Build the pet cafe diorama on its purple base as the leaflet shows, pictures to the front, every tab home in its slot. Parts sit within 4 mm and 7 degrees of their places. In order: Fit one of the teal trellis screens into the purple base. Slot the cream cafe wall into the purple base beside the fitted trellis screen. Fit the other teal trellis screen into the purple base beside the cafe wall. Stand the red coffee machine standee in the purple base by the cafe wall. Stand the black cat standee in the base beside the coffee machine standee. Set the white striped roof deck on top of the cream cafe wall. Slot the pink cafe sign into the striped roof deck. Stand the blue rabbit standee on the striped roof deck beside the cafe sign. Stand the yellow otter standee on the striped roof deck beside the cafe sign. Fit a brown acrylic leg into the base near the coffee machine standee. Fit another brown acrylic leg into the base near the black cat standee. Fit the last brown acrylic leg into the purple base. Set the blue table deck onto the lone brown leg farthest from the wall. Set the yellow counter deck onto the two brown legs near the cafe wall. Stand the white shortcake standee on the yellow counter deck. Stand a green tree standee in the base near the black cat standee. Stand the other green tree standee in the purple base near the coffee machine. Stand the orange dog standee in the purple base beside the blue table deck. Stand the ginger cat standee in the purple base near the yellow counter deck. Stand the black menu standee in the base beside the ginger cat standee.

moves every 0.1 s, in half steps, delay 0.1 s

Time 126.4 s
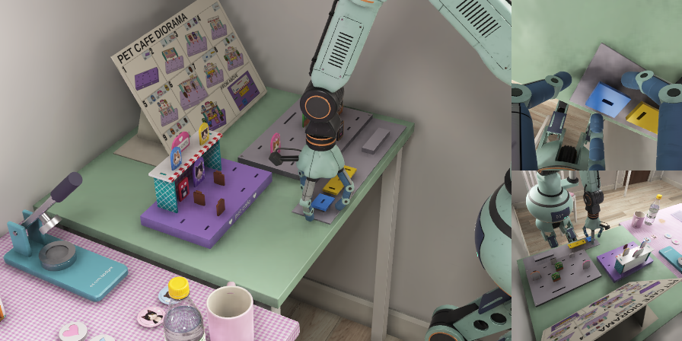C535 R528743566500600499551501586065t500459646i535520646m465520647e562601557

Ri497498501m503499501
Ri497498501m503498501
hold
Ri497498501m503498501
Ri496498500m504498500
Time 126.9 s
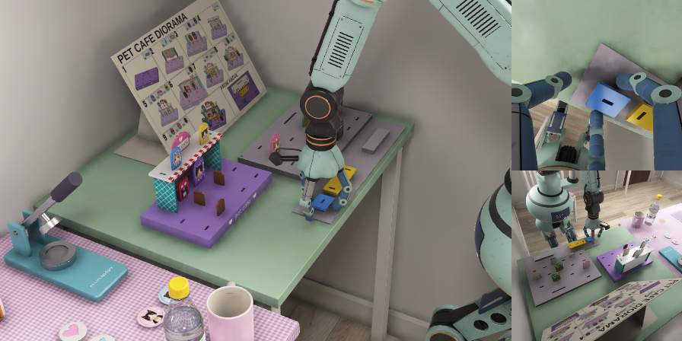C535 R528743566500600499551501586057t500459646i530517648m470517648e562601557

Ri496498500m504498500
Ri495498500m505498500
Ri496497500m505498500
Ri495497500m505497500
Ri495497499m505497499
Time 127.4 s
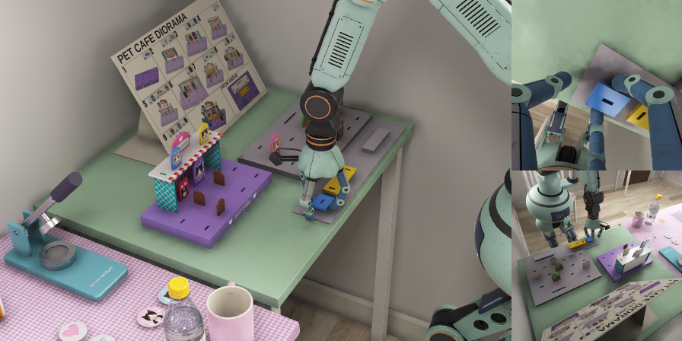C535 R528743566500600499551501586050t500459646i525514649m475514649e562601557

R500492500i494498499m505497499
R500482500
R494468498i495499499m505499499
R485458496m505500499
R460452494
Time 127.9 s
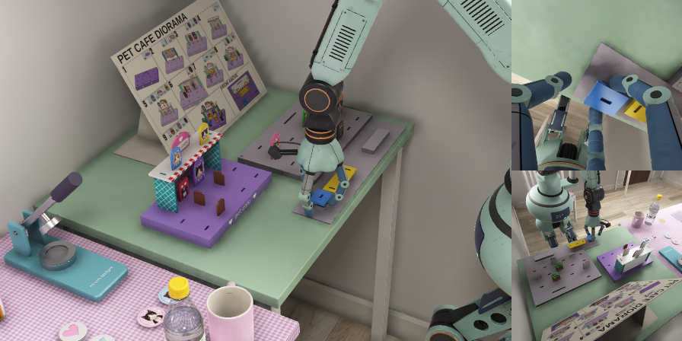C535 R527738566499600499551501586048t500459646i524512649m475512649e565599556

R436452491
R419456487502498499500
R413462485
R408466486
R407472486
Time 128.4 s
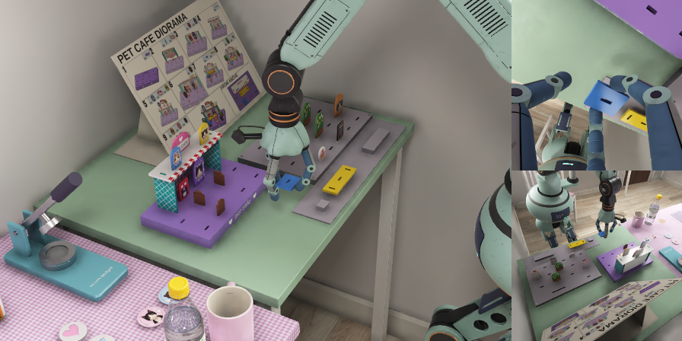C535 R508727563500600500551500586048t500459646i524512649m476513649e565598552

R405476485500498500500
R405482485
R407490486502500501500
R414500488502500501500
R439520490
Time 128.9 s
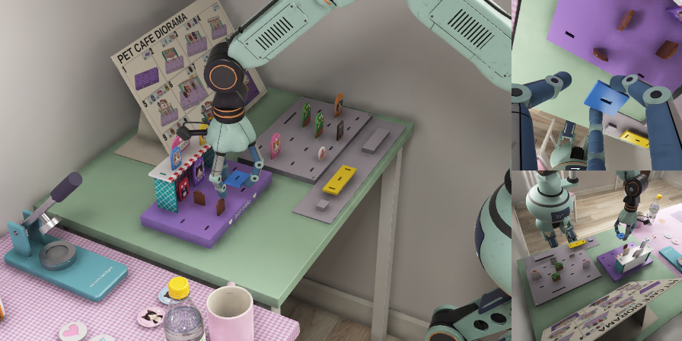C535 R482722559501600501550498587048t500459646i524512649m476513649e554608549

R464536495
R485538500
R498532501
R502518501
hold
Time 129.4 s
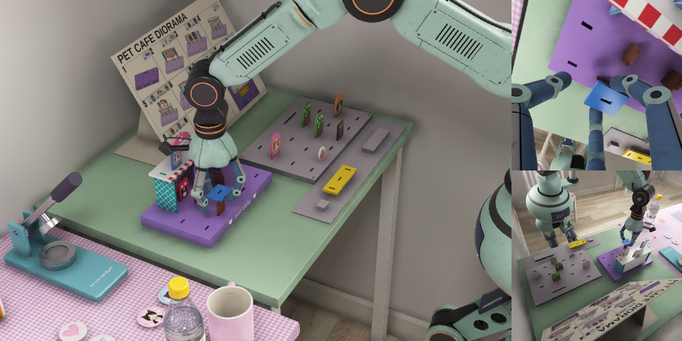C535 R475730558501600501550498587048t500459646i524512649m476513649e546618549

R500500500
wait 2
R499506502
R498510501498498501500
R498510501
R500508500
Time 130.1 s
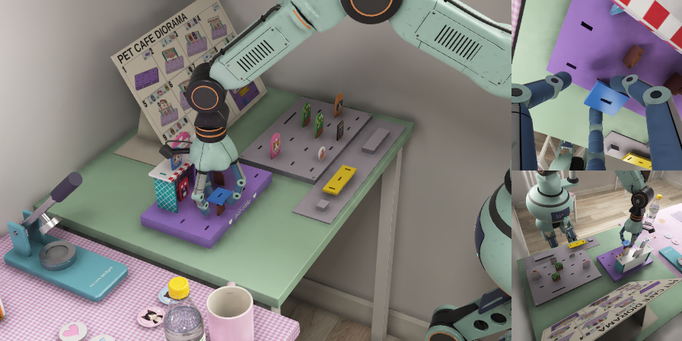C535 R475732558500600500549500587048t500459646i524512649m476513649e546619549

R500508500
R500508500
R500510500
R500510500
R500506500
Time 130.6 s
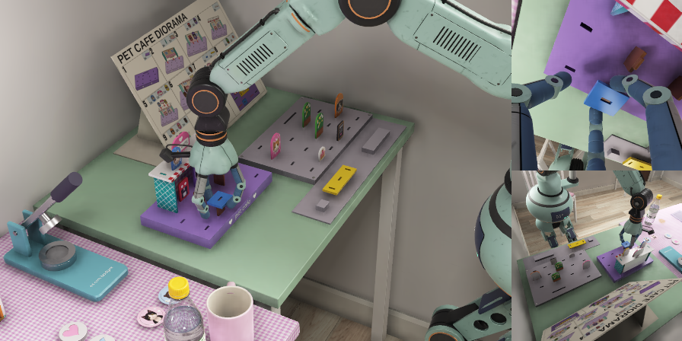C535 R475734558500600500549500587048t500459646i524512649m476513649e545620550

hold
hold
Ri504502500m495503500
hold
hold
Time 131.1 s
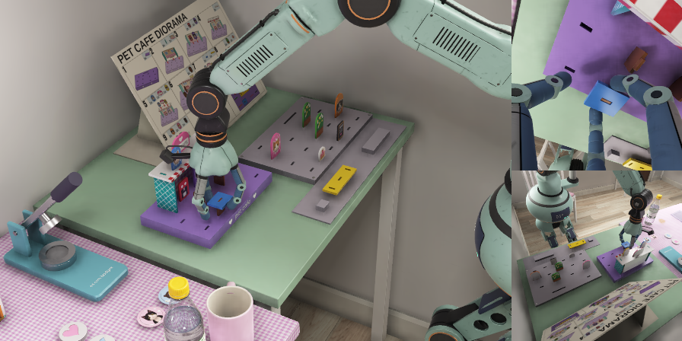C535 R475734558500600500549500587050t500459646i525513649m474514649e545620550

Ri503502499m496503500
Ri503502499m497502499
Ri502503499m497502499
Ri502503499m497502499
Ri503503499m498502499
